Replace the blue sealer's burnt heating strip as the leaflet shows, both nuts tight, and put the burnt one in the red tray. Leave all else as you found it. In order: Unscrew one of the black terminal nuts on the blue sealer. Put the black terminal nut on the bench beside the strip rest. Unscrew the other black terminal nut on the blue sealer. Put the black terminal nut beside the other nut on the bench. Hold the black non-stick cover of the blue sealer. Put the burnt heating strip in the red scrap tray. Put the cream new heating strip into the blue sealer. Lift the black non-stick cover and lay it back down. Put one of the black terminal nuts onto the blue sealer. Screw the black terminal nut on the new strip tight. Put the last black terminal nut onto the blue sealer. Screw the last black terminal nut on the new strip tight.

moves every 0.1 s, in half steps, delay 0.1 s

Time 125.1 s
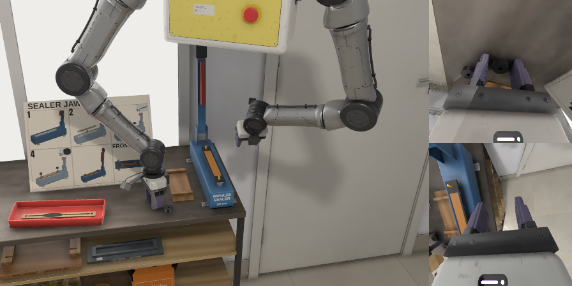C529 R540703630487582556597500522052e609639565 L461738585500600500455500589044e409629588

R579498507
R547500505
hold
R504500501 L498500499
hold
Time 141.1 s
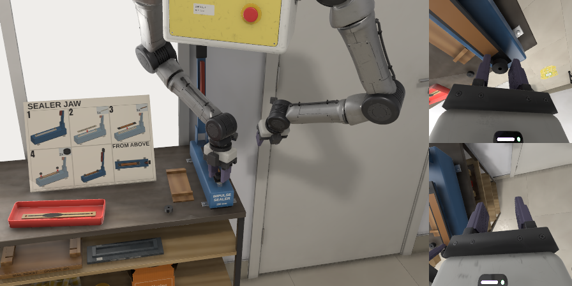C529 R555703632487582556597500522052e622632563 L514716590500600500580500440036e460629637

L500500500500414500500
L498500499500392500500
L500500500500388500500
L500500500500388500500
L500502500500388500500e460522439
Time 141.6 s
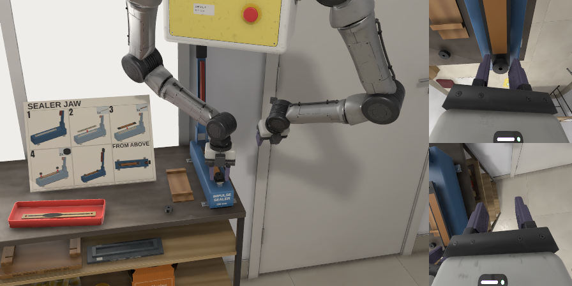C529 R555703632487582556597500522052e622632563 L514716590500600499600500507036e449634626

L500502500500388500500
L500500500502388501500
L500500500502388501500
L500500500501388498500
L500500500501388498500
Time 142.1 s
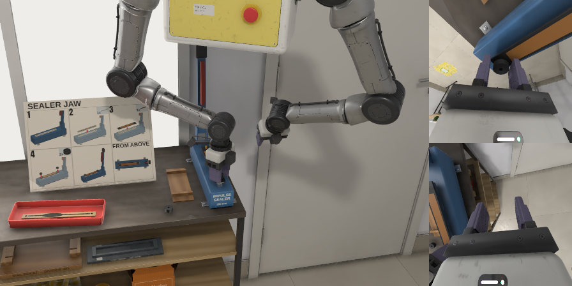C529 R555703632487582556597500522052e622633564 L514716590499600499547501588036e440640608

L500500500500388500500e487510427
L501500498500390500500
L502500501502390501500
L501500498502388501500
L501500498500388500500e507502421
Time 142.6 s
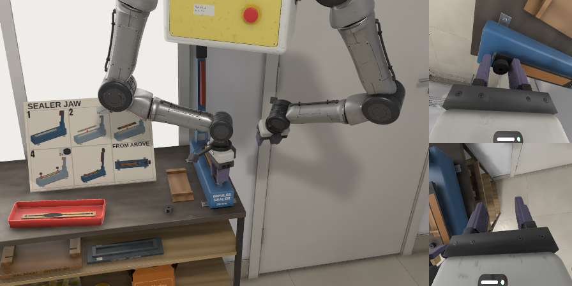C529 R555703632487582556597500522052e623633564 L514716591500600499450500587036e437642588

L501498498500388500500
L500498500502388501500
L501500498502388501500
L501500498501390498500e529490420
L502500501501390498500
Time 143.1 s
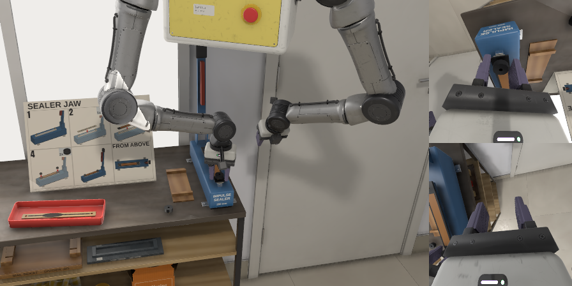C529 R555703632487582556597500522052e622633564 L514716590499600499400499503036e441642566

L500500503500396500500
L501500498500432500500
L501500498502474501500
L499500502
hold
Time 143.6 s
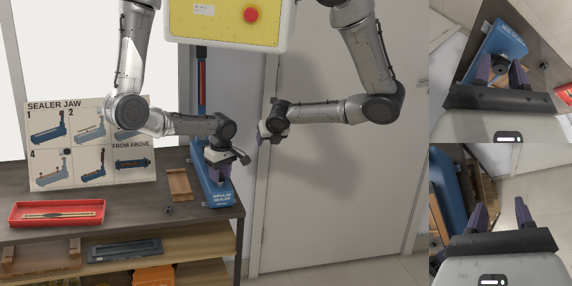C529 R555703632487582556597500522052e622633564 L514716590500600500422500438036e449639552

L500500500500502500479
hold
L500500500500500500500
hold
hold
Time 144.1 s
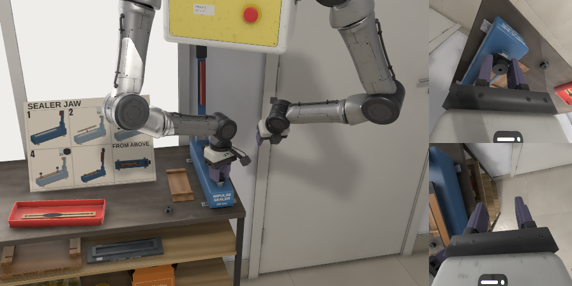C529 R555703632487582556597500522052e622633563 L514716591500600500421500438027e449639552

hold
L500500500500508500500
L501498498500544500500e475508537
L501498498500586500500
L501498498500608500500
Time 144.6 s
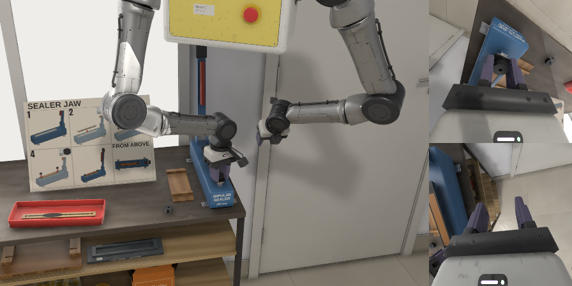C529 R555703632487582556597500522052e622633563 L514716591500600500410500456026e447640555

L501498498500612500500
L501498498498612499500e469508588
L501498498500612500500
L501498498500612500500
L501498498498612499500
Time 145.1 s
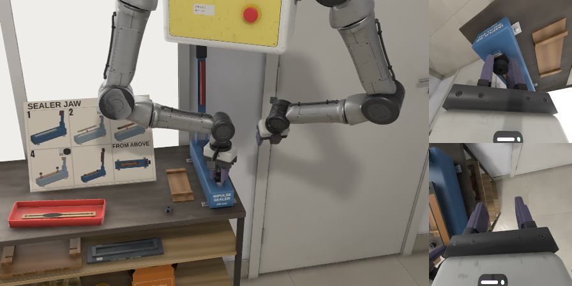C529 R554703632487581557597500522052e622633563 L513716591500600500415500552026e438642576

L501498498500612500500e495498586
L501498498500612500500
L501498498498612499500
L501498498500612500500
L501498498500612500500
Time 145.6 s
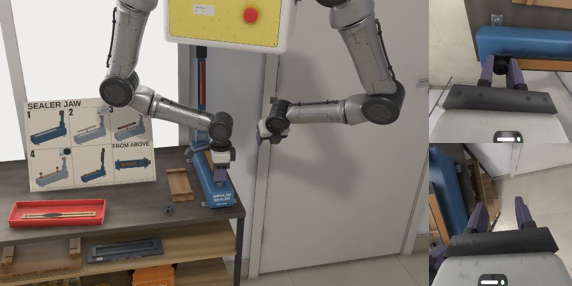C529 R555703632487581556597500522052e622633563 L513716591500600500499500600026e437641597

L501498498500612500500
L501498498500612500500e528484577
L501498498500612500500
L501498498500612500500
L501498498500610500500
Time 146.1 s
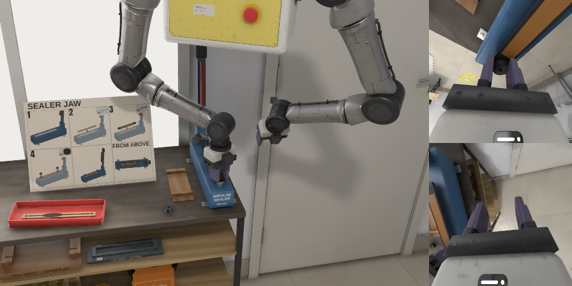C529 R555703632487581557597500522052e622633563 L513716591500600500585500553026e443638617

L501498498500610500500
L501498498500612500500
L501498498500612500500e560470562
L500498497500604500500
L498498499500568500500
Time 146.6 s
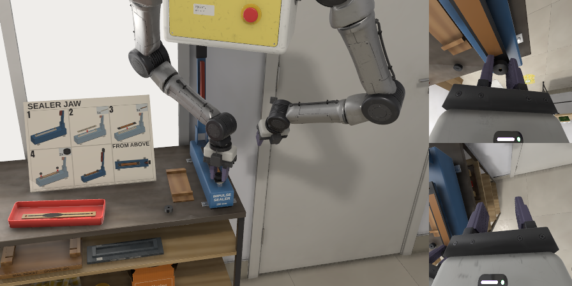C529 R555703632487581557597500522052e622633563 L514716591500600500591500457026e455632633

hold
hold
L498498499
L498498499500498500510
hold
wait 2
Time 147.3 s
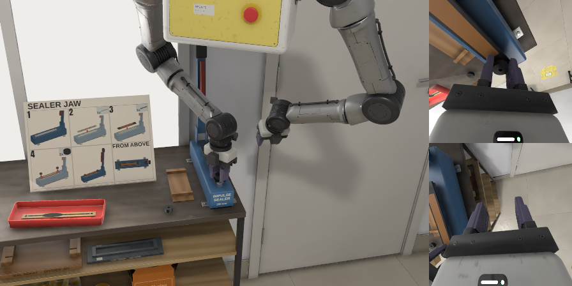C529 R555703632487582556597500522052e622633563 L514716591500600500580500440026e460629637

hold
hold
L502500501500492500500
L500500500500456500500
L500500500500414500500
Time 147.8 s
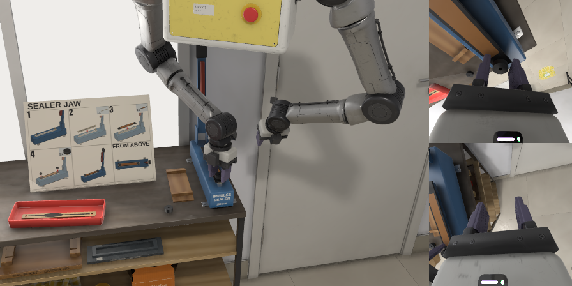C529 R555703632487582556597500522052e622633563 L514716591500600500583500444036e460629637

L498500499500392500500
L498500499500388500500
L500500500500388500500
L500500500502388501500
L500502500502388501500e466520437
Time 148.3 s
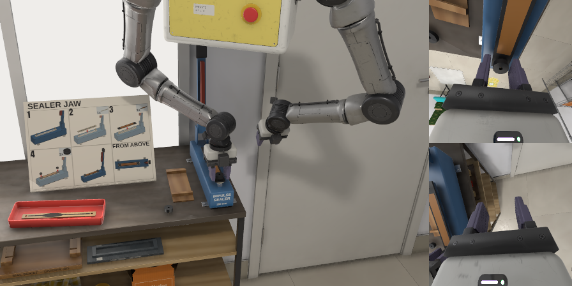C529 R555703632487582556597500522052e622632564 L514716591500600499593500536036e446636623

L500502500500388500500
L502500501500388500500
L501498498500388500500
L501500498501388498500
L500500500503388500500
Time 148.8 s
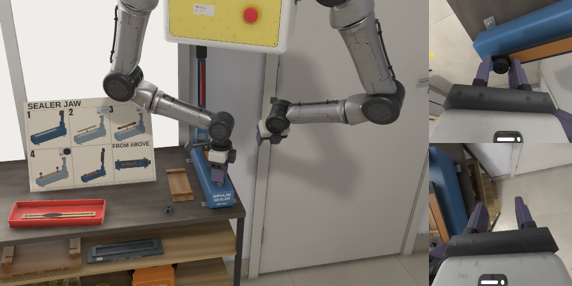C529 R555703632487582556597500522052e622633564 L514716591500600499518501598036e439640605

L500500500502390501500e492508427
L501500498500390500500
L502500501500388500500
L498500499500388500500
L501500498500388500500e511500419
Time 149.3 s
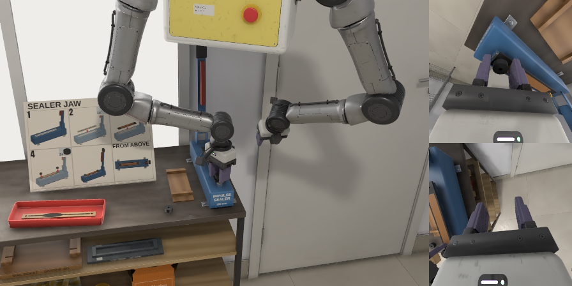C529 R555703632487582556597500522052e622633564 L514716591500600499426500568036e437642584

L501500498500388500500
L502500501502388501500
L501500498502390501500
L501500498502390501500e537488419
L500498500500396500500
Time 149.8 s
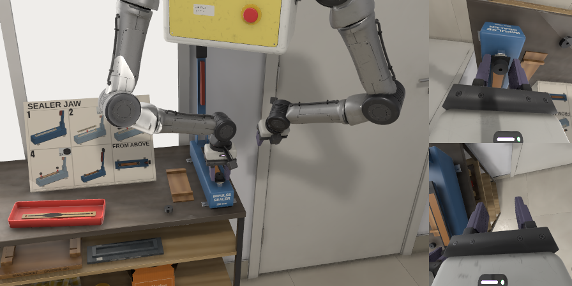C529 R555703632487582556597500522052e623633564 L514716590500600499403500474036e443641562

L499498502500432500500
L500500500
L502500501503496500500
hold
hold
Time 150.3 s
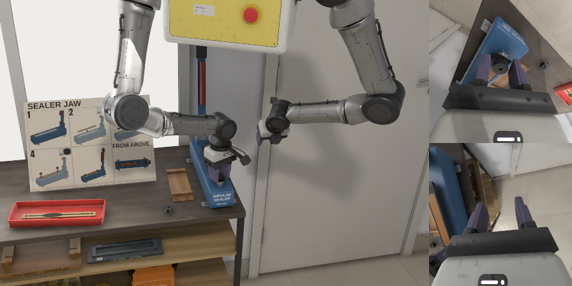C529 R555703632487582556597500522052e623633563 L513716591500600500422500438036e448639552

L500500500500502500480
hold
hold
hold
hold
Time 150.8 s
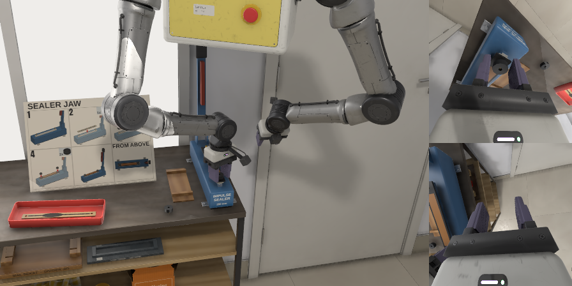C529 R555703632487582556597500522052e623633563 L514716591500600500421500438034e448639552

hold
hold
hold
L500500500500506500500
L500500500500544500500
L500500500500586500500e461512567
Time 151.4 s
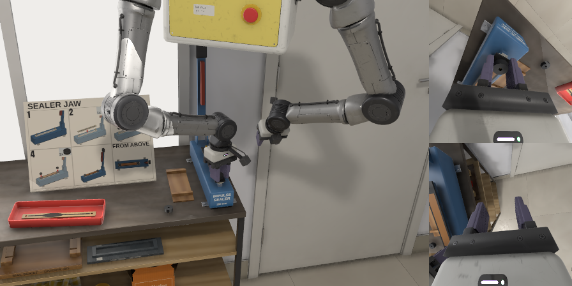C529 R555703632487582556597500522052e623633563 L514716591500600500419500442026e448639552

L500500500500608500500
L500500500500612500500
L500500500500614500500
L502500501500614500500e478506590
L502500501500612500500
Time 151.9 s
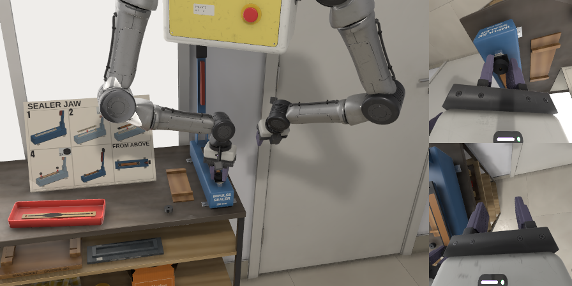C529 R555703632487581556597500522052e622633563 L513716591500600500406500534026e439642571

L503500500500612500500
L503500500500612500500
L503500500500612500500e503496585
L503500500500612500500
L503500500500612500500
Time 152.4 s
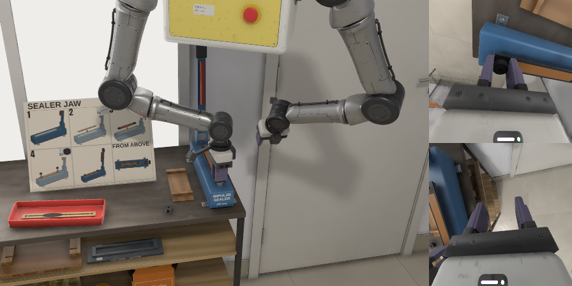C529 R554703632487581556597500522052e622633563 L513716591500600500479500598026e437642593

L503500500500612500500
L503500497500612500500
L503500497500612500500e528484577
L503500497500612500500
L503500497500612500500
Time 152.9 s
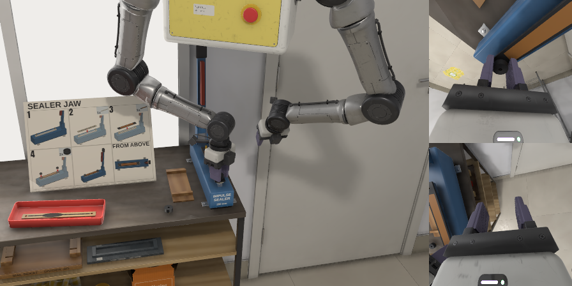C529 R555703632487581557597500522052e622633563 L513716591500600500572500570026e441639613

L503500497500612500500
L501500496498612499500
L501500496498612499500
L500500497500612500500
L500500497500604500500e560470554
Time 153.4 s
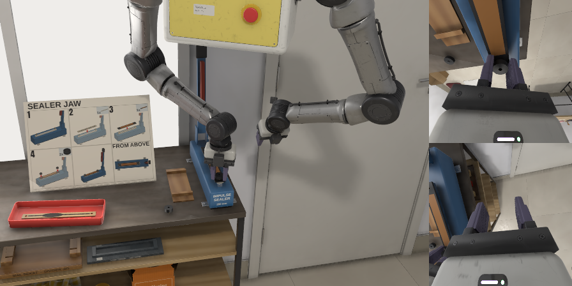C529 R555703632487581557597500522052e622633563 L514716591500600500597500476026e452633630

L500500497500566500500
L498500496500526500500
hold
hold
L498500499500500500500
hold
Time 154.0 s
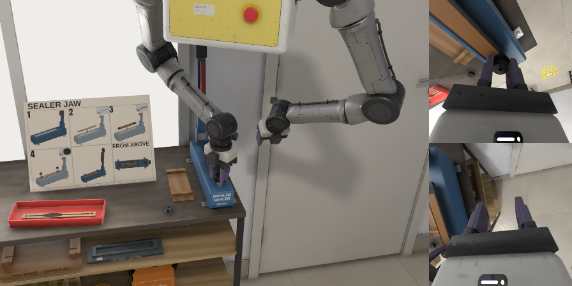C529 R555703632487582556597500522052e622633563 L514716591500600500580500439026e460629637

hold
hold
L498500499500500500500
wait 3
L498500499500498500510
hold
